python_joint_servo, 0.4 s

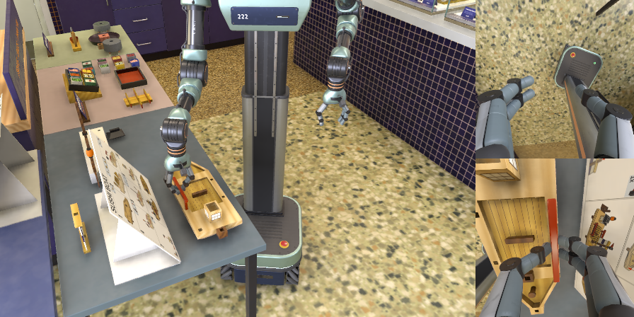R joints 13 3 74 0 -85 58, 493 -266 111, 4 -4 -100, 52 -86 5, 5, tips 0 -12 145, 12 10 146, -12 11 146. L joints -61 17 134 7 -72 119, 102 277 165, 0 2 -100, 28 -96 -2, 64, tips 0 41 145, 12 -40 146, -12 -40 146. Torso joints 928. Base. Camera 1539 65 1024, -80 -10 -59, -10 99 -2
right.servo_j([0.224, 0.044, 1.293, 0.006, -1.480, 1.019])
right.gripper.move(0.005)
right.move_thumb(0.000, -0.012, 0.145)
right.move_index(0.012, 0.010, 0.146)
right.move_middle(-0.012, 0.011, 0.146)
left.servo_j([-1.071, 0.294, 2.347, 0.129, -1.264, 2.073])
left.gripper.move(0.064)
left.move_thumb(0.000, 0.041, 0.145)
left.move_index(0.012, -0.040, 0.146)
left.move_middle(-0.012, -0.040, 0.146)
torso.move(0.928)
base.move(0.000, 0.000, 0.000)

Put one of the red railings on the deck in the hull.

right.servo_j([0.226, 0.044, 1.272, 0.006, -1.461, 1.018])
right.gripper.move(0.000)
right.move_thumb(0.000, 0.010, 0.134)
right.move_index(0.012, -0.009, 0.137)
right.move_middle(-0.012, -0.006, 0.138)
left.servo_j([-1.071, 0.293, 2.347, 0.129, -1.265, 2.073])
left.move_thumb(0.000, 0.042, 0.145)
